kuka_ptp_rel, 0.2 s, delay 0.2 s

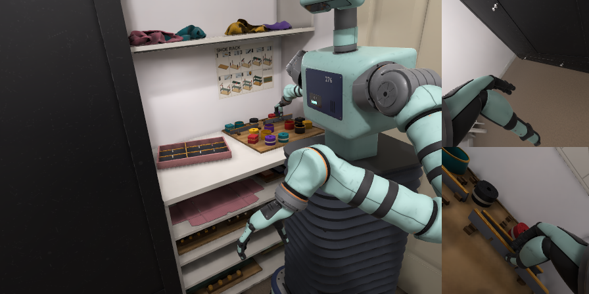R joints -46 40 58 54 89 -47 -3, -137 -799 48, 0 0 -100, 25 -97 0, 0, tips 13 32 104, 18 45 105, 4 45 106. L joints 10 55 -7 130 67 -98 68, 416 308 163, 0 0 -100, -100 0 0, 81, tips 13 10 103, 18 -89 104, 3 -90 105. Torso joints 270. Base. Camera 575 722 590, -19 -90 -40, -97 24 -9

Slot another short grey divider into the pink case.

R: PTP_REL {A1 -1.89, A2 -1.83, A3 1.11, A4 10.52, A5 -1.34, A6 -4.08, A7 4.14}
R: GRIP(0.0)
L: PTP_REL {A1 0.10, A2 0.16, A3 0.11, A4 0.14, A5 0.27, A6 -0.19, A7 0.18}
SET_torso({t1 -0.9})
